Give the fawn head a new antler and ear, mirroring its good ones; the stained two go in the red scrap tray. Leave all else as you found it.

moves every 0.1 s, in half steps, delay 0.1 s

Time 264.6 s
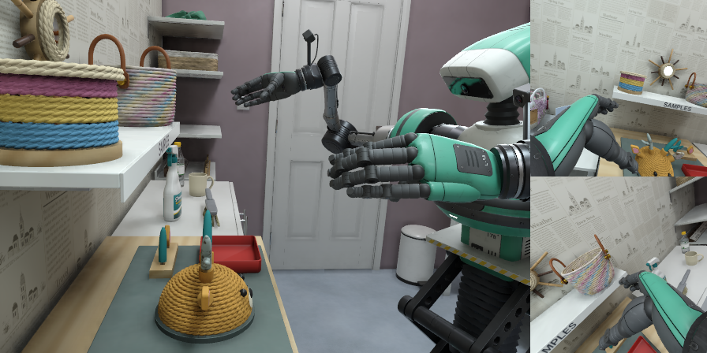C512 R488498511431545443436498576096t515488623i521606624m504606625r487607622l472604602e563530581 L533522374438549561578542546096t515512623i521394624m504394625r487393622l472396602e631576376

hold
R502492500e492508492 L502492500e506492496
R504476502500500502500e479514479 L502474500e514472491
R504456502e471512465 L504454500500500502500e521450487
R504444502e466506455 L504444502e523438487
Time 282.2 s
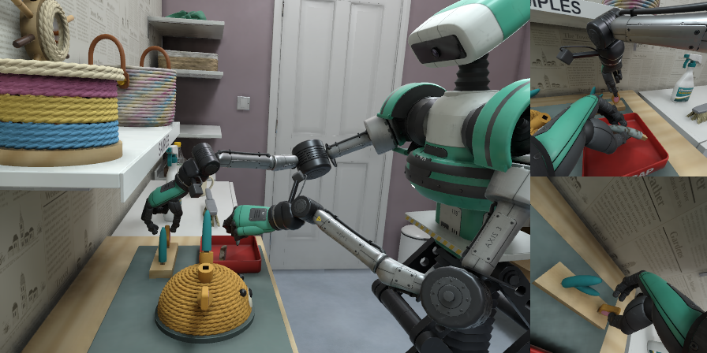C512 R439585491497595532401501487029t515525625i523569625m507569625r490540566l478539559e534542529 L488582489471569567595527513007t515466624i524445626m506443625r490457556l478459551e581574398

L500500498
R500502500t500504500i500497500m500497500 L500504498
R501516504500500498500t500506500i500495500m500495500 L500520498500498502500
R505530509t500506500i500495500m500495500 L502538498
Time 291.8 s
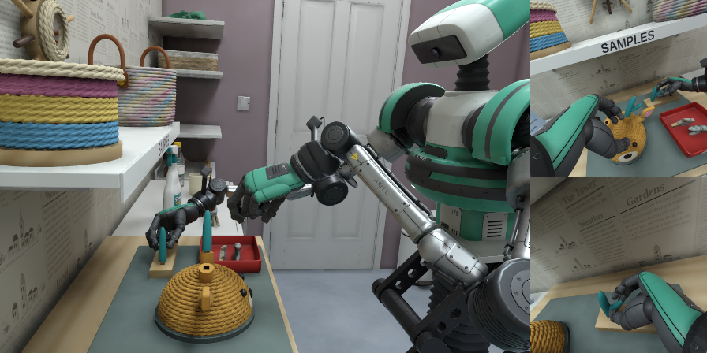C512 R442591476500553415400503501014t515533625i524561626m506562626r490540566l479539560e549561534 L497554433481590540598513518033t515477625i524429626m506429626r490460566l479461559e581557363

Rt500506500i500493500m500495500
Rt499506500i500493500m500494500
Rt499501499i500498499m500494500
Rt500505498i499496498m500499499
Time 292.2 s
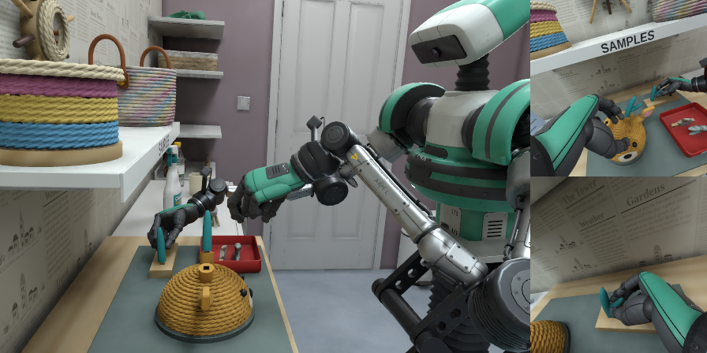C512 R442591476500553415400502501005t515536626i525556627m506557626r490540566l479539560e549561534 L497554433481590540598513518033t515477625i524429626m506429626r490460566l479461559e581557363

Rt501511497i499495498m500498498r500500499l500500499
Rt501514496i499494499m500498498r500500497l500500497
Rm500496498
R502494500i498493498r500500497l501500497 L500496502498504502500
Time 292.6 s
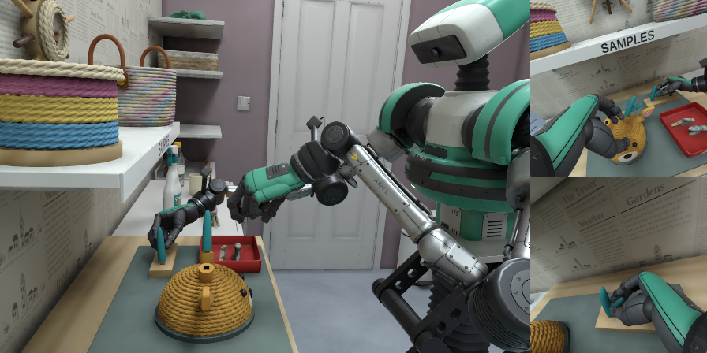C512 R442591476500553415400503501003t515538625i525555626m507557626r490540563l479539557e549561534 L497554433481590540598513518033t515477625i524429626m506429626r490460566l479461559e581557363

R502486500m499495498r500500497 L499494508496512503500
R500474502l501501498 L498488514493522505500
R500464502r500500497l500500498 L498484518493530509500
R511454505500492500500t502511497l500500498 L497482520491536511500
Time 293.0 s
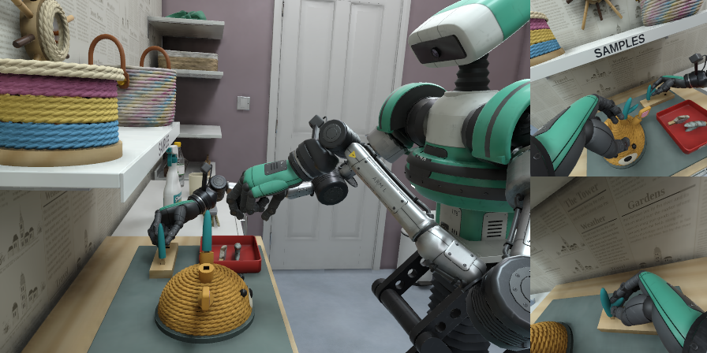C512 R442586476500553415400502502002t515539625i524554626m506557625r490540560l479540554e549560535 L497552435483591539598517504033t515477625i524429626m506429626r490460566l479461559e580556363

R535450512502480500500r500501497l500500498 L499482520491536511500e489480489
R552448517502470500500t502512496m500495497l500501498 L499480522491536509500
R559448515500464502500t502513496i498493497m500494497 L497482522491536509500
R557450511500464502500r499501498l500501499 L497482522491536511500
